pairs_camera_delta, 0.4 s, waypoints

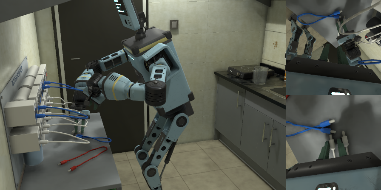R -374 212 1724, -1 99 -16, -100 0 5, 25. L -270 58 1581, -21 58 79, -80 -56 20, 26. Base. Camera 1532, -1 -95 -31

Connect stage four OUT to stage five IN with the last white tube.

R: position x=+0 y=+3 z=+1 rotation rx=-0.1 ry=+0.0 rz=-0.1 | L: position x=+0 y=+0 z=+0 rotation rx=+0.2 ry=+0.0 rz=-0.1 | base forward=+0 left=+0 turn_left=+0.0
